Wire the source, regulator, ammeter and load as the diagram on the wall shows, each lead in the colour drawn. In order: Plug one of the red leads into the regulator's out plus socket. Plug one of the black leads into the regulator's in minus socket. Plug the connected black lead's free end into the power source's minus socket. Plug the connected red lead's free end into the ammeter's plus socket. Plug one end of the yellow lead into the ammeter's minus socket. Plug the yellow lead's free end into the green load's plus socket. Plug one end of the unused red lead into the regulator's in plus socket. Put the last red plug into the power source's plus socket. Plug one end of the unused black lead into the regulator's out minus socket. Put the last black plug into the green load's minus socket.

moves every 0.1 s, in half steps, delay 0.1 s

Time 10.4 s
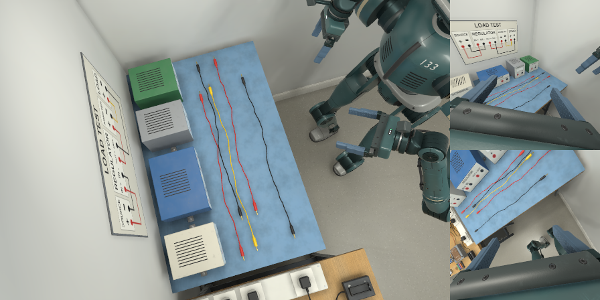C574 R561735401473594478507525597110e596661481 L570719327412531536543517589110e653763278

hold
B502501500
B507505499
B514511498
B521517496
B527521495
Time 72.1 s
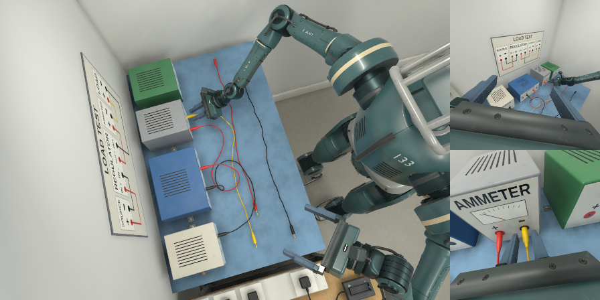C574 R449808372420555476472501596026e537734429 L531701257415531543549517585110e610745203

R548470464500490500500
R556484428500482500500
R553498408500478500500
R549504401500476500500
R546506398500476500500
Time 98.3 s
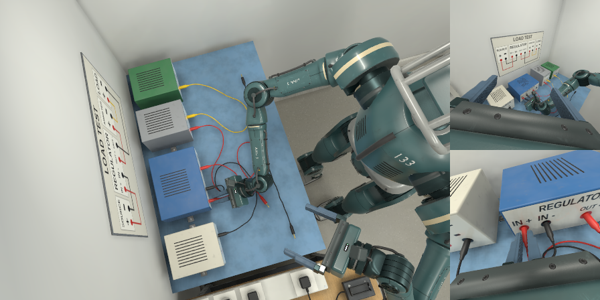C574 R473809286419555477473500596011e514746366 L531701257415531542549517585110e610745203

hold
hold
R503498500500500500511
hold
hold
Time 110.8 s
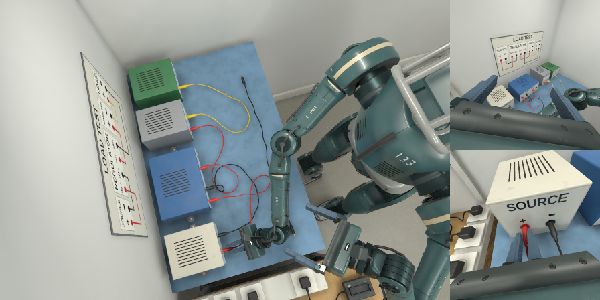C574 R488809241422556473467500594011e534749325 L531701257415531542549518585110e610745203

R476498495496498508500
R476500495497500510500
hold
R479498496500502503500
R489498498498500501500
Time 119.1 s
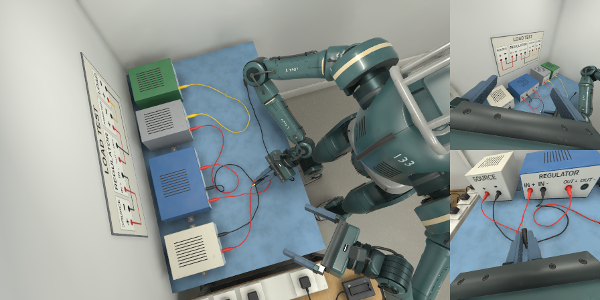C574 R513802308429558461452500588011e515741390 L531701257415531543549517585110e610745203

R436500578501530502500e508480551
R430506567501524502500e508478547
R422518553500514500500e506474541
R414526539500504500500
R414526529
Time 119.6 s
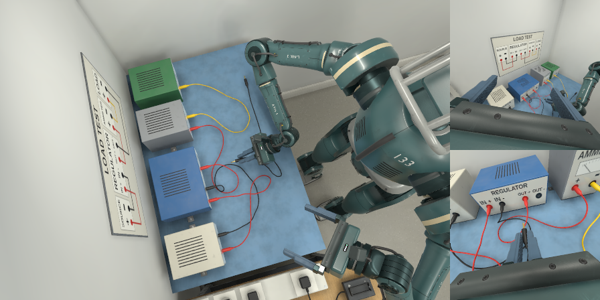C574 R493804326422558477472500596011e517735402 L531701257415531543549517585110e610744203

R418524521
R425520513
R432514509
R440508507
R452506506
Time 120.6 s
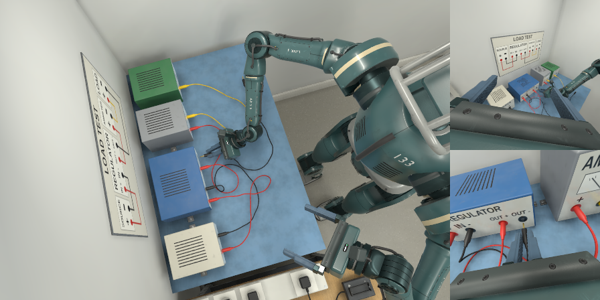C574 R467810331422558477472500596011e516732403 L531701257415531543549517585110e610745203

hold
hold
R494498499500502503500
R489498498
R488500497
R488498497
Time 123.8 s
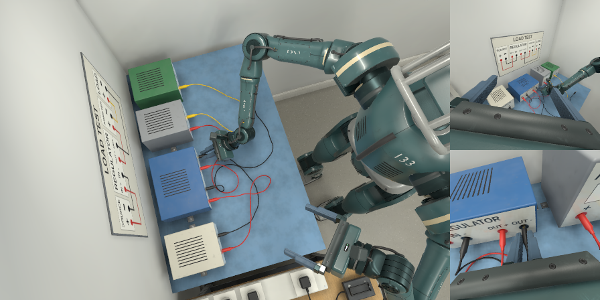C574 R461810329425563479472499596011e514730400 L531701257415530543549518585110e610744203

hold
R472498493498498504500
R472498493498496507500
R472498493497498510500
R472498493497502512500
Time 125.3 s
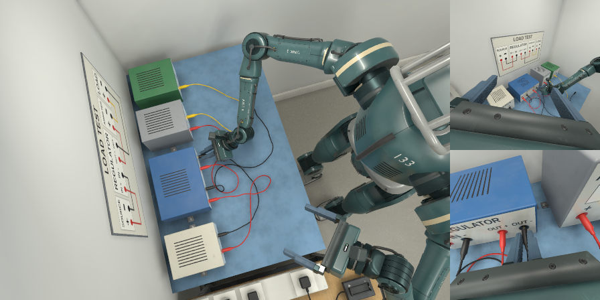C574 R461809329428566479472500596011e514729400 L531701257415531543549517585110e610744203

R472500493
R472498493500500500500
R476498495499500498500
R479498496498498501500
R479498496499498506500
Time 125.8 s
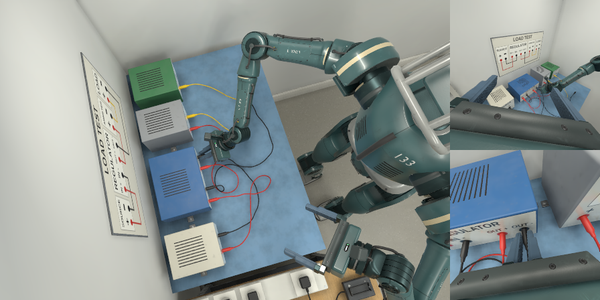C574 R459809329430569479472500596011e513728399 L531701257415530543549518585110e610745203

R479500496499500508500
R481500494497502510500
R480498493498502507500
R481498494500502503500
R490498497
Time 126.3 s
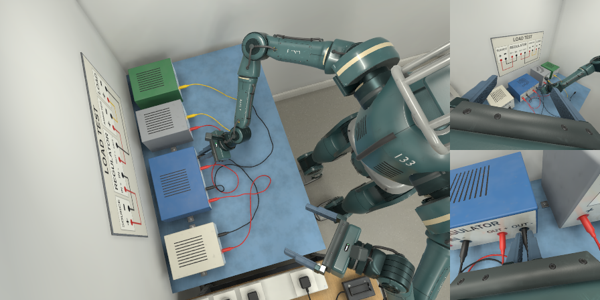C574 R459810329429568480473500596011e513729399 L531701257415531542549518585110e610745203

R501500502498500504500
R504500502498498504500
hold
hold
R503500500500500500511
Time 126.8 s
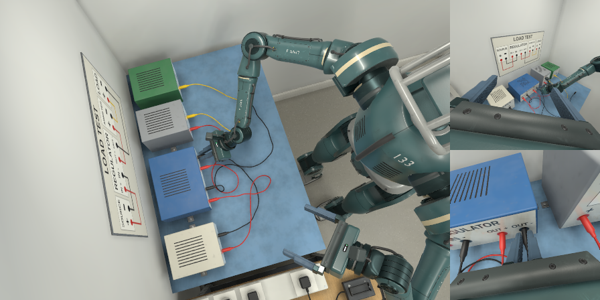C574 R459810329428566479472500596011e513729400 L531701257415531542549517585110e610744203

hold
hold
hold
R511490504500500500504
R530472513
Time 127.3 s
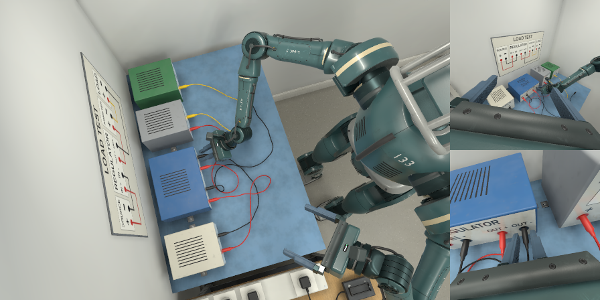C574 R461809329428566479472500596026e514728401 L531701257415531543549517585110e610744203

R543468530501508502516
R548480557501518504500
R548492581501528504500e521494542
R547502597501534504500
R548508601501538504500
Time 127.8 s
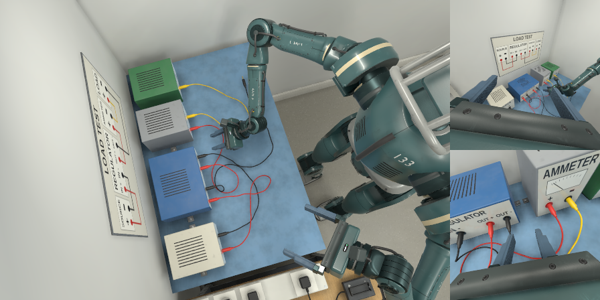C574 R473804347424564493491499600042e519726412 L531701257415531543549517585110e610745203

R552512606502538506500
R549510606502538506500
R549508606502538506500
R551508604502536506500
R553510605501536504500
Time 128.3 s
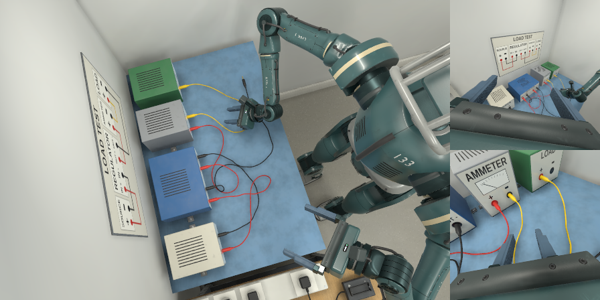C574 R487808376424561522527499596042e528727423 L531701257415531543549517585110e610745203

R552510606501538504500
R552510603502538506500
R551510599504536505500
R549508596502534503500
R539506578501528504500
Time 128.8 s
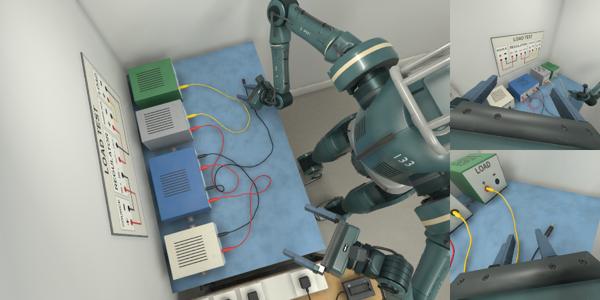C574 R501811404434558548558499581042e536725431 L531701257415531543549517585110e610745203

R524504549501518502500
R512502523500508500500
hold
hold
R500500500
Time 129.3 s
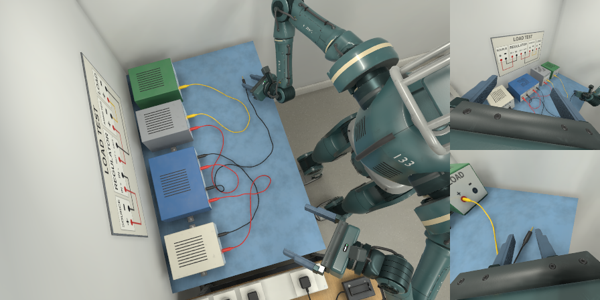C574 R505812411437557553565500576042e538724433 L531701257415531543549517585110e610745203

Re492498493
hold
hold
hold
R489522508500502500496
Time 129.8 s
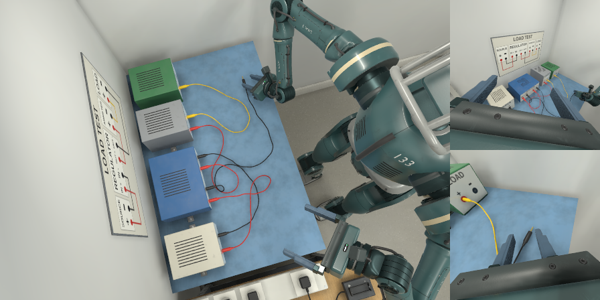C574 R505812411437557553565500576042e537724432 L531701257415531543549517585110e610744203

R479542516500504500500
R479548516
R486542511
R492524506
R498508501
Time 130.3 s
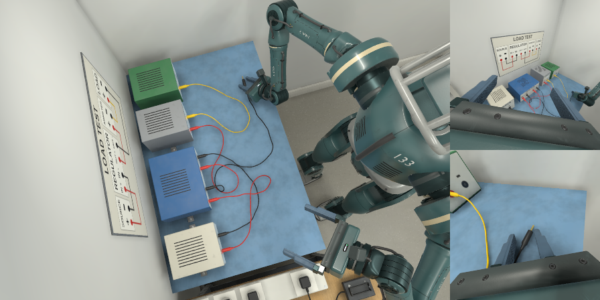C574 R501822414438557555566500575038e534729428 L531701257415531543549517585110e610744203

R500504500
hold
hold
R500504500500500497462
hold
hold
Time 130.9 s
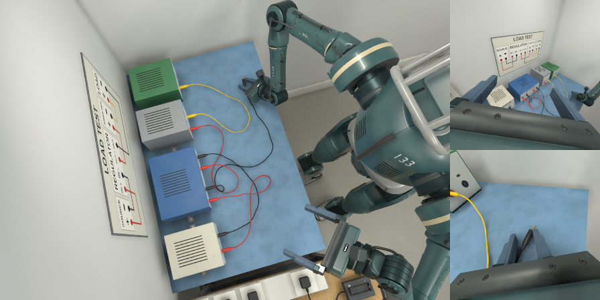C574 R500822414438557554566501575024e534729428 L531701257415531542549517586110e610744203

hold
hold
hold
hold
hold
R498486504502492499500
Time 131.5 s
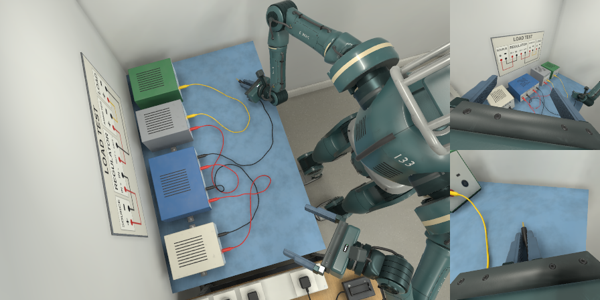C574 R500822414438557554566500575011e534729428 L531701257415531543549517585110e610744203

R488468504502484499500
R465458504499476498500
R445460506499470498500
R433466510500466500500
R427472512500464500500
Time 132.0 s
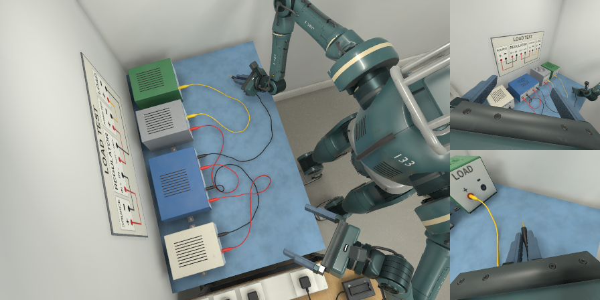C574 R489812416428557538546499589011e541719436 L531701257415531543549517585110e610744203

R427482512500466500500
R427490512500466500500
R423494510499466498500
R424496512499466498500
R426498511497466500500
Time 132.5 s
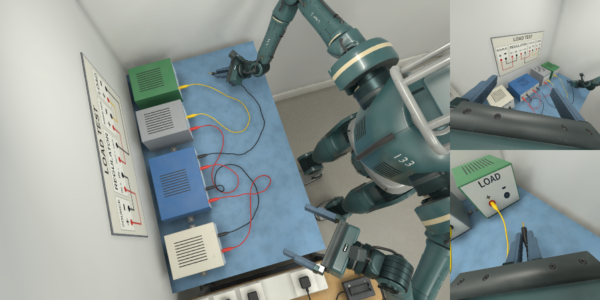C574 R468809419419557513515499599011e545714439 L531701257415531543549517585110e610744203

R427498509498466501500
R432500506500466500500
R441502504499470498500
R447504502499474498500
R453506500500478500500
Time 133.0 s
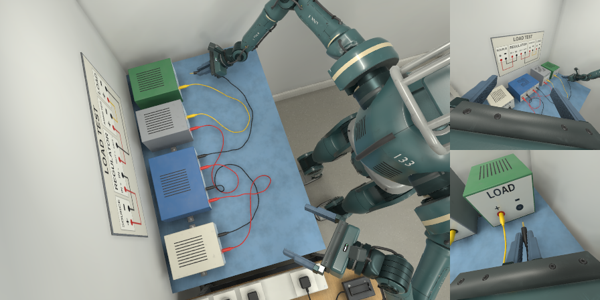C574 R450809421419557489486500599011e541717436 L531701257415531543549517585110e610744203

R454506499500480500500
R459506498499482498500e468516474
R469508498499484498500e471514474
R483502498e485508486
R499502498
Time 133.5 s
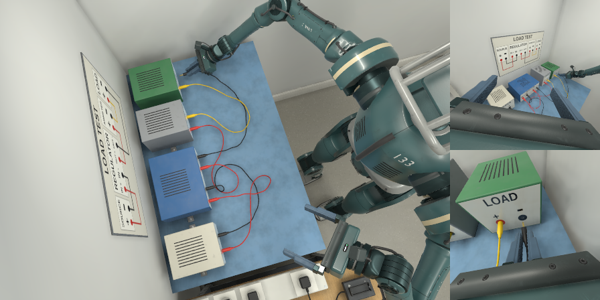C574 R441810422421557478472499596011e534722430 L530701257415531542549517585110e610744203

hold
hold
hold
R493500498498502504500
R486500498498504507500
R485500496
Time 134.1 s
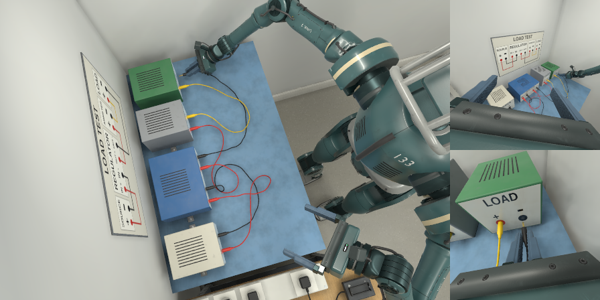C574 R440810421420556478474500596011e533723429 L531701257415531543549517585110e610745203

R486500495
R486500495
R485500496
R489500496
hold
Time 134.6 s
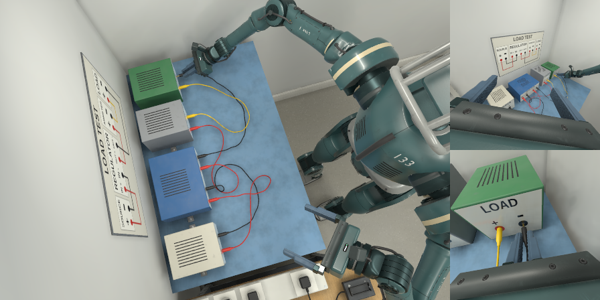C574 R437810421419555479474500597011e532724427 L531701257415531543549517585110e610744203

hold
R486500495
R478500494
R475500494
R474500492
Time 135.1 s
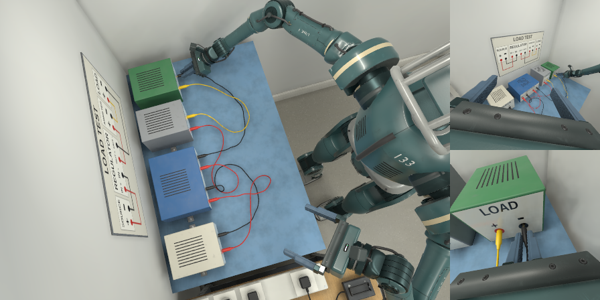C574 R435810420419555478474500597011e530725426 L531701257415531543549517585110e610744203

R475500494
hold
R482500496
hold
R492500499
R501500502498502504500
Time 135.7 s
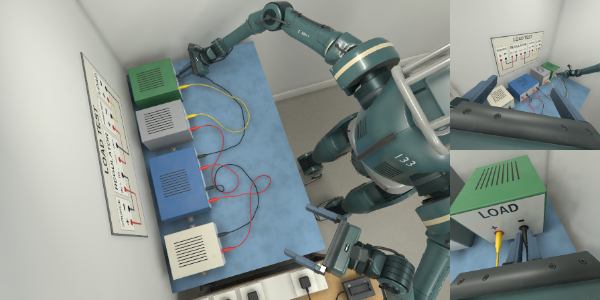C574 R434810420420556479474500597011e530725425 L531701257415530543549517585110e610745203

R503500500
hold
hold
hold
R501500502500500500511
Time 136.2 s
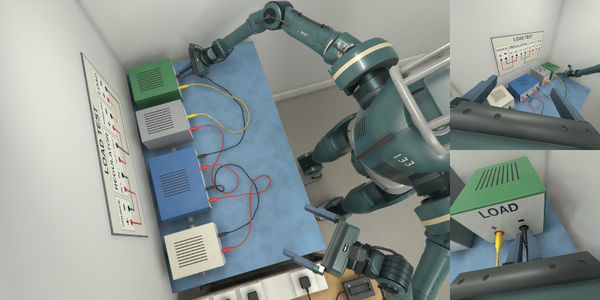C574 R434810420419555479475500597011e530726426 L531701257415531542549517585110e610744203

hold
hold
hold
R503496500500500500504
R519480506
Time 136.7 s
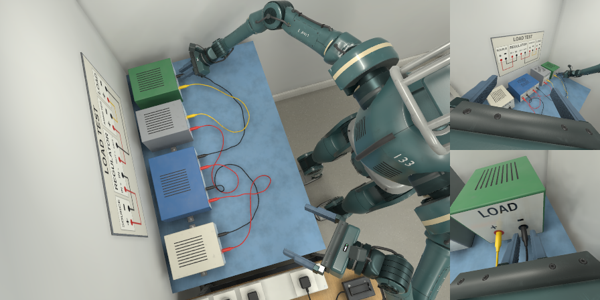C574 R434810420419555479475500597026e531725426 L531701257415531543549517585110e610744203

R538460511500500500540
R559444518500500500540
R573432521498500501535
R578430521
R576434521500500500500
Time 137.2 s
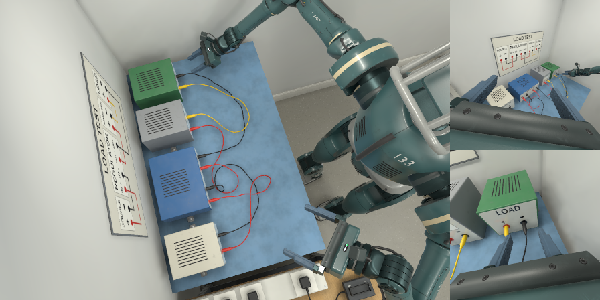C574 R451795425419554479475500597062e549711441 L531701257415531543549517585110e610745203

R559448516
R542464509
R521484504
hold
hold
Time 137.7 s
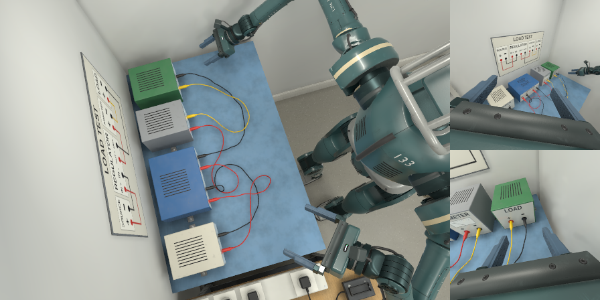C574 R461787428419555479475500597070e560704445 L531701257415531543549517585110e610745203

R500500500
hold
hold
hold
hold
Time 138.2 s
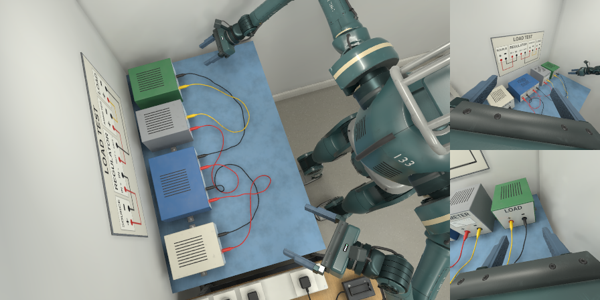C574 R461787428419555479475500597070e560704445 L531701257415531543549517585110e610744203

hold
hold
hold
hold
hold
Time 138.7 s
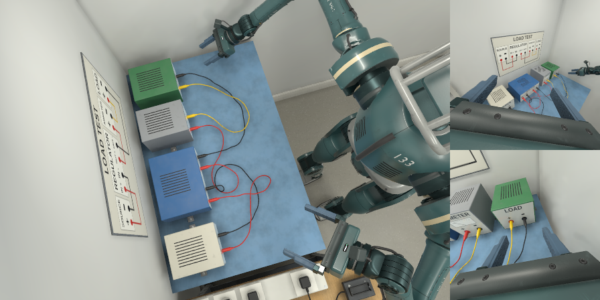C574 R461787428419555479475500597070e560704445 L531701257415531543549517585110e610744203

done
